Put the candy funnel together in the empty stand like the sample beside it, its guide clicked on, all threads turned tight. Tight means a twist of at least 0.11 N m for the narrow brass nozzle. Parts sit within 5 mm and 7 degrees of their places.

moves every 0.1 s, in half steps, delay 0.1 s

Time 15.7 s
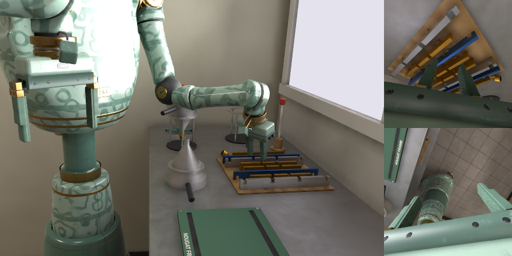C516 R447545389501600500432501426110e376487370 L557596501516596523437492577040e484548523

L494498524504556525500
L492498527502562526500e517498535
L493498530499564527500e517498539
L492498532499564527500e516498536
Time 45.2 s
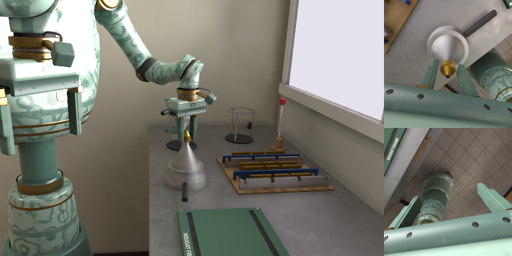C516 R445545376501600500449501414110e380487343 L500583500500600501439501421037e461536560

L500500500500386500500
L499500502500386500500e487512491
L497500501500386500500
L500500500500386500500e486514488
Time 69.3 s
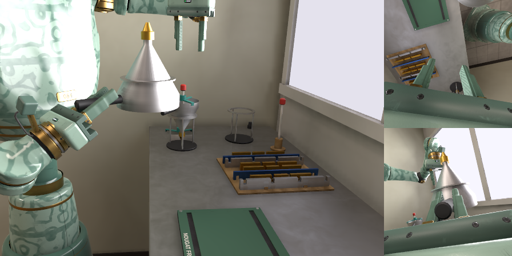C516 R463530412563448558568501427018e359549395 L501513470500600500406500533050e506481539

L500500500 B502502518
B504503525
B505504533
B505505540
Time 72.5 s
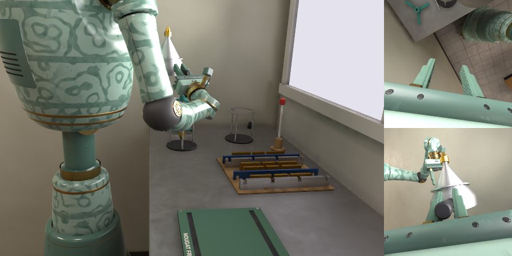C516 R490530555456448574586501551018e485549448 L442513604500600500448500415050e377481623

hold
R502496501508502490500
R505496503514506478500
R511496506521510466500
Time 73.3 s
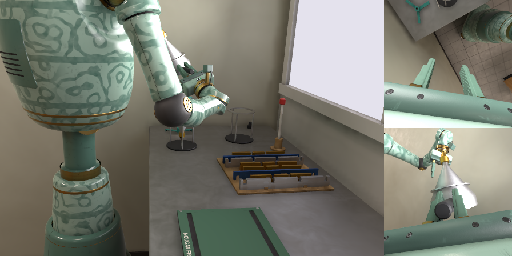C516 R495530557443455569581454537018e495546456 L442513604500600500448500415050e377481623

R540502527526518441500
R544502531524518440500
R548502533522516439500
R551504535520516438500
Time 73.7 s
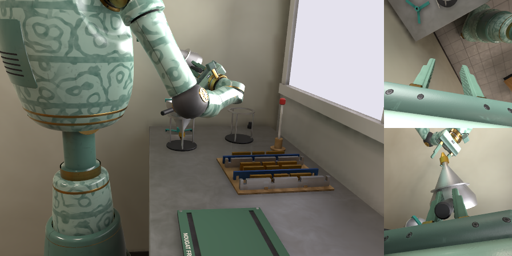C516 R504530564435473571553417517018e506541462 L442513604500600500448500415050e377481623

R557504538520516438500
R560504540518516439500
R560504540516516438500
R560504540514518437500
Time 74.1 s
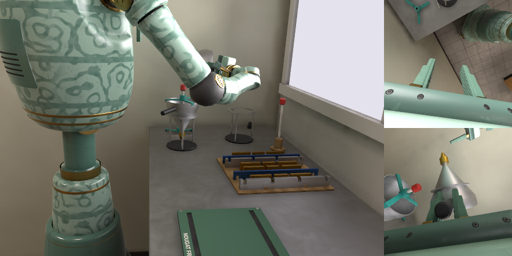C516 R515532571435494576514401504018e513535467 L442513604500600500448500415050e377481623

R560506540511516438500e523474524
R562504541510516437500e522474526
R564504542508516436500e521474523
R562506541506516435500e519476520
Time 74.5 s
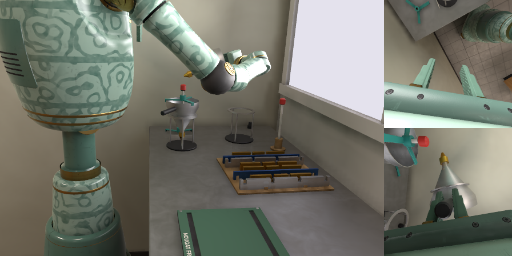C516 R529534580448519584464407499018e520528473 L442513604500600500448500415050e377481623

R558506539504516434500e515480518
R554508534502516435500e512484516
R551512532499516436500e507488516
R544516529496514436500e504492514
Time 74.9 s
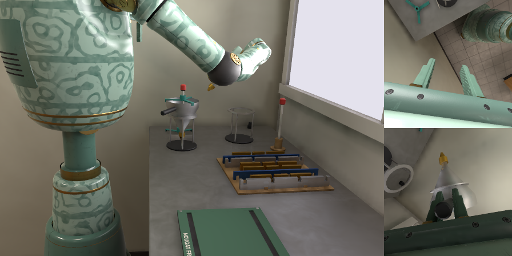C516 R545537590479541589419441508018e524523477 L442513604500600500448500415050e377481623

R538518526495514438500e499496513
R530518521495514443500e496502511
R519514515495512451500e493506512
R510510510497508464500
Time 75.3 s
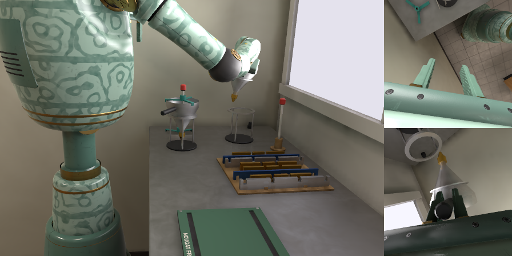C516 R553541596510550586403484521018e524522480 L442513604500600500448500415050e377481623

R505506507497504476500
R501502503500502488500
hold
hold
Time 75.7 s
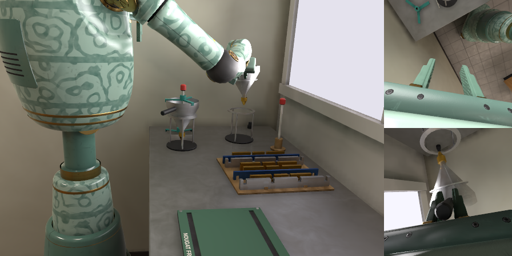C516 R555543597521550584403500524018e523523481 L442513604500600500448500415050e377481623

R498496499503498499500
R498496499
hold
hold
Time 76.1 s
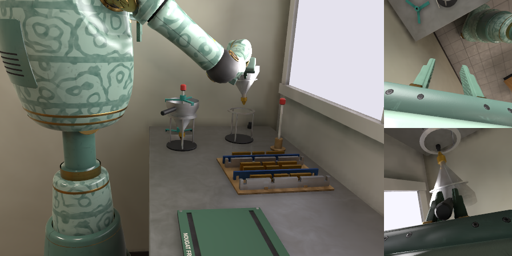C516 R555543597520550584403500523018e523523481 L442513604500600500448500415050e377481623

hold
hold
R497498501
hold
R498496499
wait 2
R500514496505500503500
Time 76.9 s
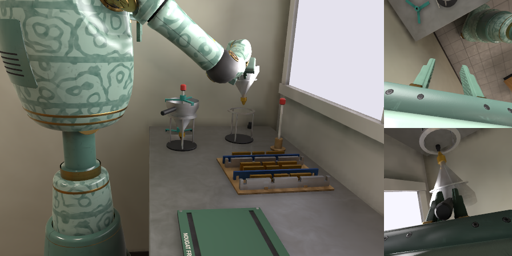C516 R555543597520550584403500524018e523523481 L442513604500600500448500415050e377481623

R499534493510500508500
R498558495507502508500
R500572496
R499582497502500501500
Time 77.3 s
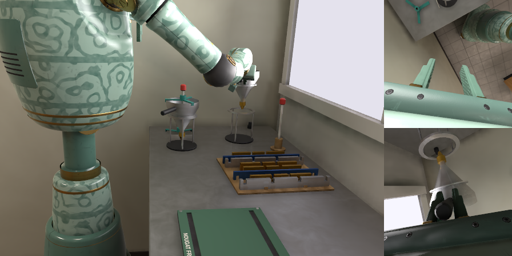C516 R555553597518548586403494524018e519527481 L442513604500600500448500415050e377481623

R498580499
R499574497
R499562497
R499544497
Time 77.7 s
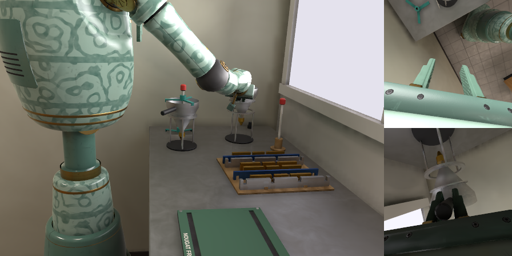C516 R555571596518548586403494524018e515530485 L442513604500600500448500415050e377481623

R498528499
R499522497
R499518497
R499512497
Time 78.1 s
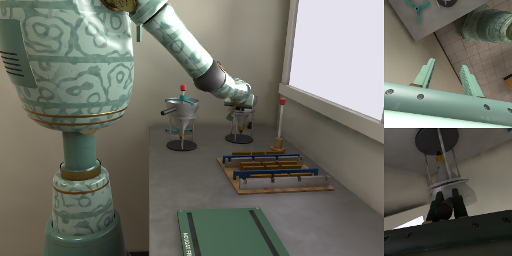C516 R555577596518547587403494524018e514531486 L442513604500600500448500415050e377481623

hold
hold
R500498500503500499500
hold
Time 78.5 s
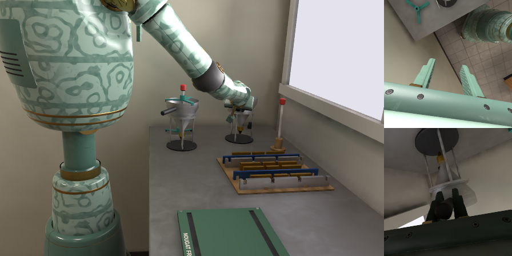C516 R555578596518546587403493524018e513531486 L442513604500600500448500415050e377481623

hold
hold
hold
R500498500498500499528
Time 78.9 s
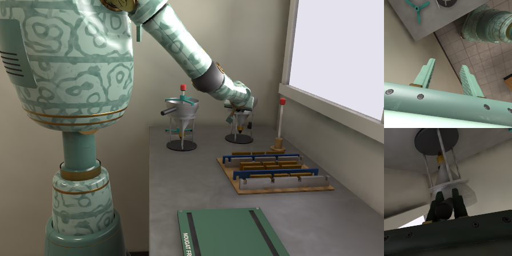C516 R555578596519546587403493524018e513531486 L442513604500600500448500415050e377481623

hold
hold
hold
R497498494
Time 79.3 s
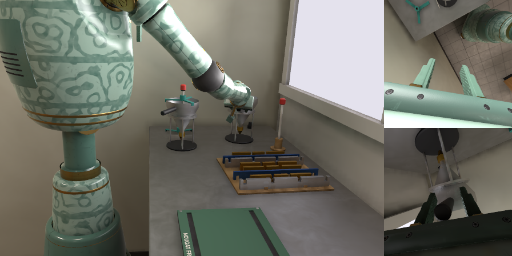C516 R555578596519546587403493524046e514531487 L442513604500600500448500415050e377481623

R493492476496498500500
R489482457
R485470439
R483458427
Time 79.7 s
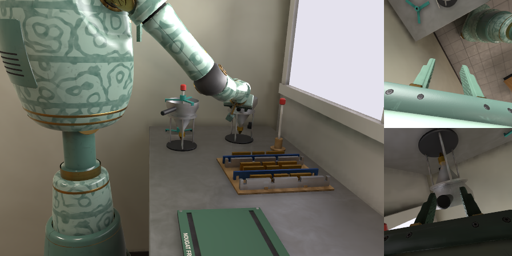C516 R553575590518548586403494524046e515532480 L442513604500600500448500415050e377481623

R482454424
R483448431497500501500
R481432451492500502500
R478414470485498503500
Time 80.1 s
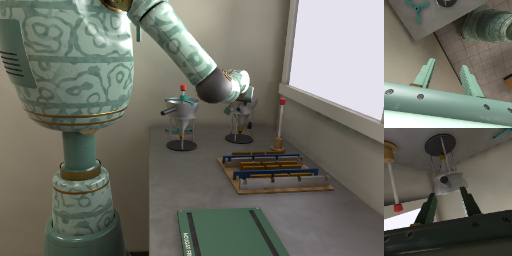C516 R550564574518550585403494524046e516533460 L442513604500600500448500415050e377481623

R468402480475498504500
R452404480467500507500
R429424472458500509500
R409448461453500511500
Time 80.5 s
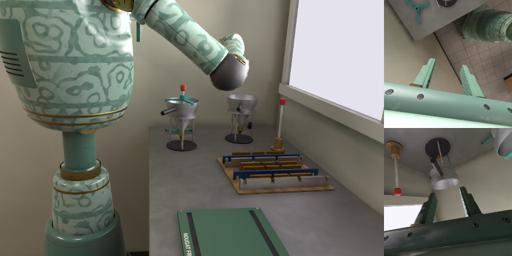C516 R538543568515570570403495525046e527521459 L442513604500600500448500415050e377481623

R394478455450500511500e545428547
R383498451448500512500e545414559
R382504449445500513500e536410575
R389506448443500512500e518426588
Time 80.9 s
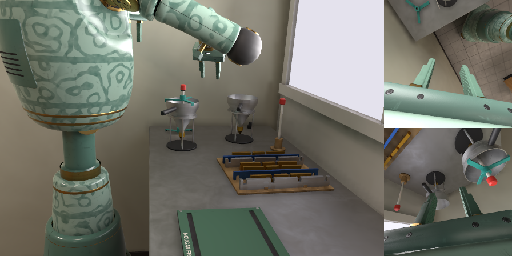C516 R513541558508592539404497527046e536504471 L442513604500600500448500415050e377481623

R401506452444498510500e500450591
R415506460449498510500
R443504471458500509500
R468502483473500508500
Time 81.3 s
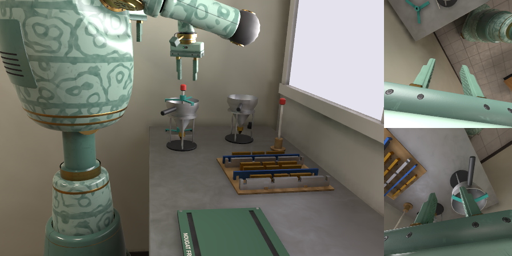C516 R496542550501600504404500528046e535496488 L442513604500600500448500415050e377481623

R486500492486498504500
R496500495
hold
hold
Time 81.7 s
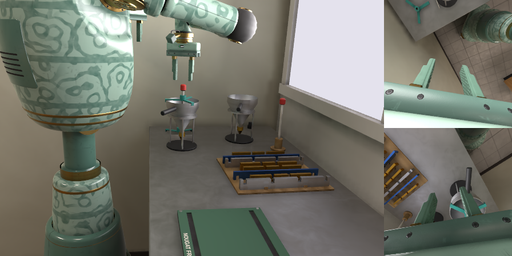C516 R494542549500600498404500527046e534496490 L442513604500600500448500415050e377481623

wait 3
R500500500
hold
hold
B500500501
B501501508
B503502520
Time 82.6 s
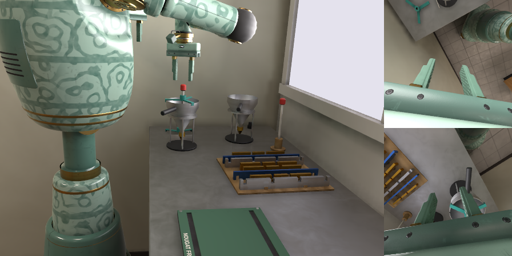C516 R494543550500600498404500527046e534496491 L442513604500600500448500415050e376481623

B506503532
R499500502 B508504543
B509505554
B510506562
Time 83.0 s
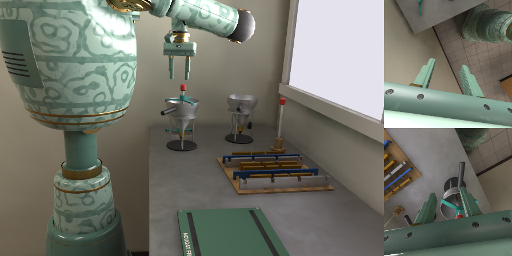C516 R489543561500600498401500516046e535496510 L431513609500600500458500409050e361481621

B511507567
B511507572
B512507575
B512507575
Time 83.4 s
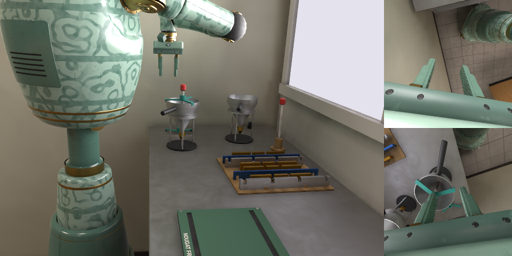C516 R475543581500600498400500494046e531496542 L408513616500600500478500402050e337481612

B512508572
B511507568
B510506563
B509505555
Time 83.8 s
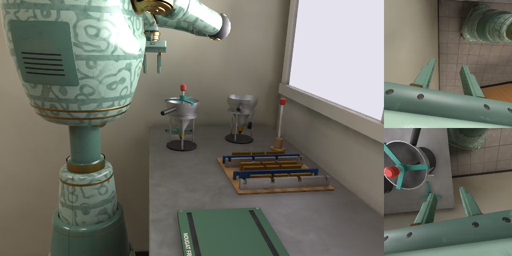C516 R456543598501600498404500473046e520496571 L383513618500600500500500400050e316481598

B508505545
B506503534
B504502522
B502501510
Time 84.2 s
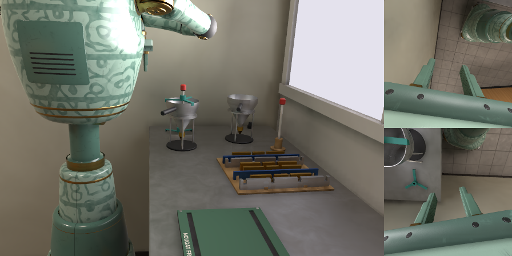C516 R445543606501600498408500461046e513496584 L370513616500600500512500401050e307481591

hold
hold
hold
hold
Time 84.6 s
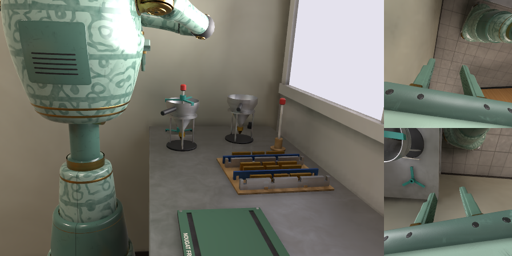C516 R443543606501600498408500460046e512496586 L369513616500600500513500401050e306481590

R511516506500494500500
R525534514500486500500
R541550520500480500500
R551562528502474501500
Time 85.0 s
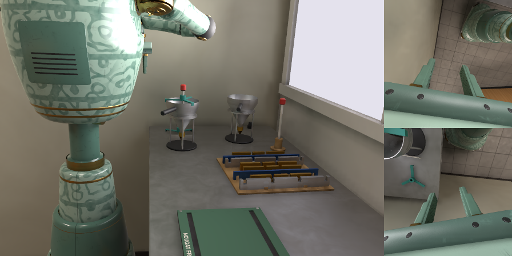C516 R447548609501600498411500453046e515498583 L368513616500600500513500401050e306481590

R556572531501470503500
R558576532500470500500
R556576531500470500500
R556576531502468501500
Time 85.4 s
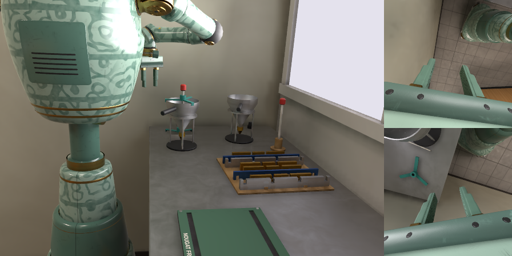C516 R459564616501600498424500435046e521502578 L369513616500600500513500401050e306481590

R560576533502468501500
R560576533502470501500
R557576534502470501500
R555576533502470501500
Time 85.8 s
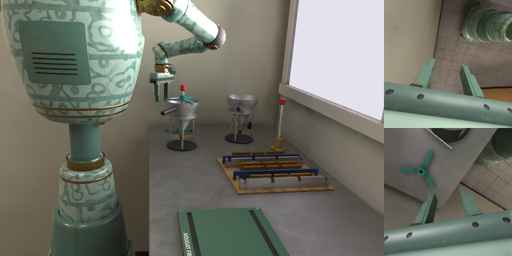C516 R472582623501600499442499419046e522506574 L369513616500600500513500401050e306481590

R553570529502470501500
R547560526502474501500
R534546521502482501500
R522530514503488499500
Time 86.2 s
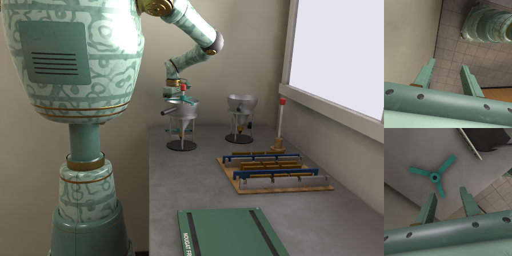C516 R483595629500600499458499409046e520510574 L369513616500600500513500401050e306481590

R511514506
R502502501500498500500
hold
R500498500
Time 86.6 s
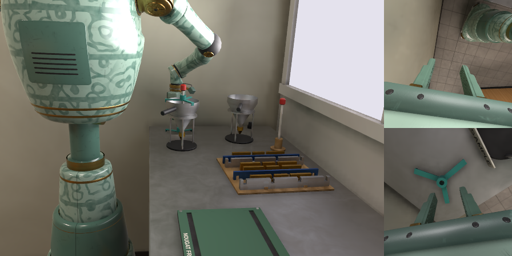C516 R486599630500600500464500407046e518512574 L369513616500600500513500401050e306481590

R502502501
R512516507
R520534513
R515550510
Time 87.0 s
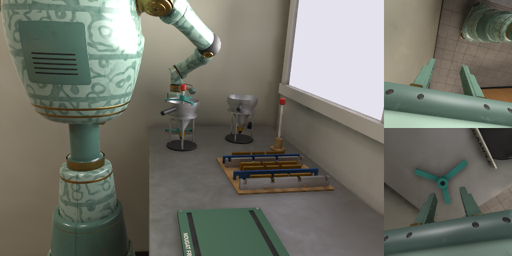C516 R487601631500600500464500407046e517512574 L369513616500600500513500401050e306481590

R507558504
R502550501
R500534500
R500516500
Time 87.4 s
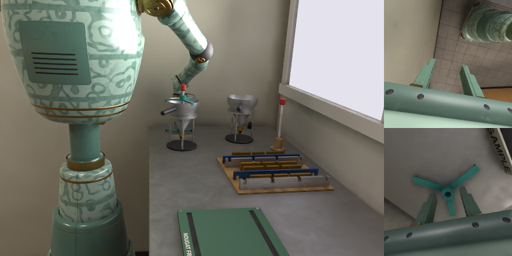C516 R489614633500600499463499407046e509519575 L369513616500600500513500401050e306481590

hold
hold
R501500498502500501460
R500500500502500501460
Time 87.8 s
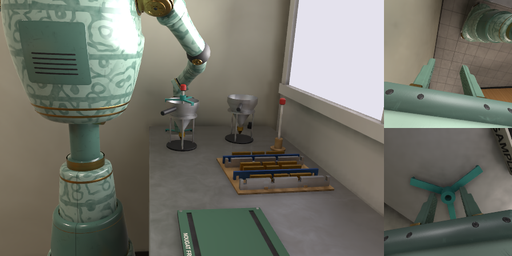C516 R489615633500600500463500407046e509520575 L369513616500600500513500401050e306481590

R500500500500500500460
R498498499500500500490
R498498499500500500490
R500500500500500500490
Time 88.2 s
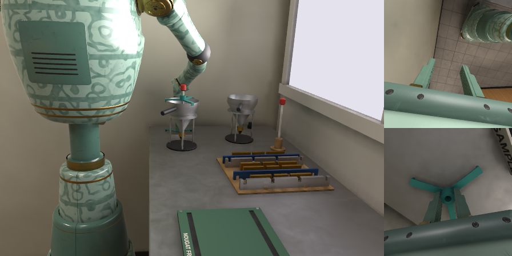C516 R489615633500600500463500407024e509520575 L369513616500600500513500401050e306481590

hold
hold
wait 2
R501478498
R501452498
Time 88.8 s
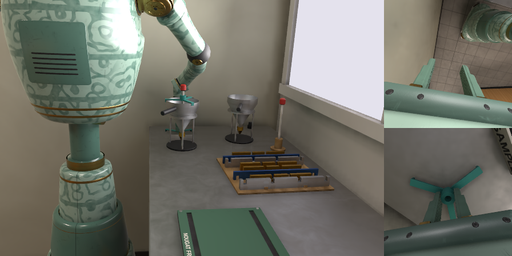C516 R489615633500600500463500407024e510519575 L369513616500600500513500401050e306481590

R505428498500506500500
R511410497498510499500e553458490
R516396495498514499500
R519390494499518502500
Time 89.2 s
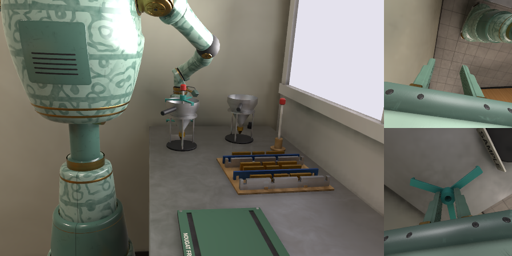C516 R491597632500600501459501409024e522509573 L369513616500600500513500401050e306481590

R523386495499522502500
R529388493498524499500
R539392492498528499500
R551400490497532501500
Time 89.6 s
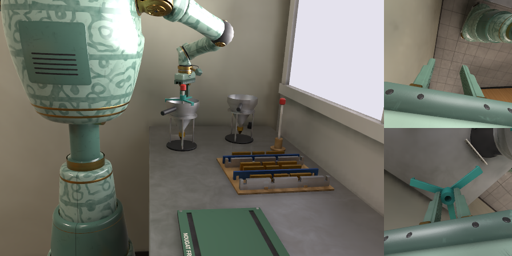C516 R496576631500600501446501416024e530500570 L369513616500600500513500401050e306481590

R572422485499540502500
R592448482500546500500
R606474478500548500500
R613490478500552500500
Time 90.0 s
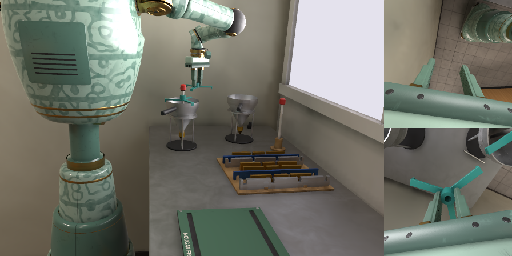C516 R511559628500600500424500435024e539491562 L369513616500600500513500401050e306481590

R614498476498552499500
R613498478498550499500
R611500477501552498500
R608500477501556498500
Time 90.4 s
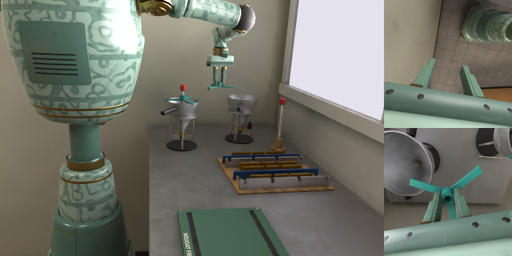C516 R536558623499600499405499469024e545488552 L369513616500600500513500401050e306481590

R596502480501554498500
R575504484501548498500
R549504490501538498500
R528502495499526497500
